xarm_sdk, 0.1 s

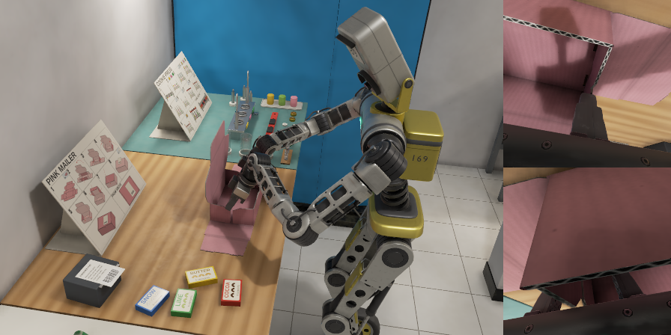R 524 -154 19, 50 0 -87, 0 100 -1, 56. L 509 74 74, 46 0 -89, 0 100 0, 0. Base. Camera 235 1461 1099, 12 -84 -52, -99 -16 3
right.set_servo_cartesian([523.6, -153.8, 19.3, -179.6, 30.0, -179.8])
right.set_gripper_position(431)
left.set_servo_cartesian([509.4, 74.4, 73.9, 179.9, 27.1, -179.9])
left.set_gripper_position(0)
base.move(0.0, 0.0, 0.0)

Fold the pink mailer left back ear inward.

right.set_servo_cartesian([525.5, -154.6, 17.2, -180.0, 31.9, -179.8])
right.set_gripper_position(232)
left.set_servo_cartesian([510.7, 74.4, 70.2, 179.8, 26.9, -180.0])
base.move(-0.2, -0.1, 0.0)
